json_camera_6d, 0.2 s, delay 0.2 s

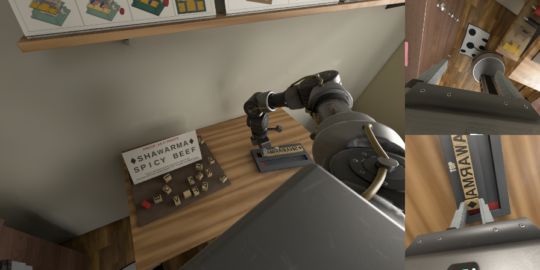R 308 81 874, 34 69 64, 17 62 -76, 29. L -483 361 402, 0 68 73, 82 -42 39, 110. Base. Head -35 47. Camera 743, 0 -68 -73
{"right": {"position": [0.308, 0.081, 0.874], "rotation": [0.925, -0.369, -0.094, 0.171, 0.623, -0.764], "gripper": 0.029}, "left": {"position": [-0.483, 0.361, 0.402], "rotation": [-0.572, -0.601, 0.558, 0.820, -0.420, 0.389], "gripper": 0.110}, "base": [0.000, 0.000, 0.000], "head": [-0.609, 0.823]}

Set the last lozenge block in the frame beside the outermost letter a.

{"right": {"position": [0.314, 0.089, 0.879], "rotation": [0.933, -0.337, -0.123, 0.173, 0.722, -0.670], "gripper": 0.021}, "left": {"position": [-0.483, 0.361, 0.401], "rotation": [-0.572, -0.601, 0.557, 0.820, -0.420, 0.389], "gripper": 0.110}, "base": [0.000, 0.000, 0.000], "head": [-0.609, 0.823]}
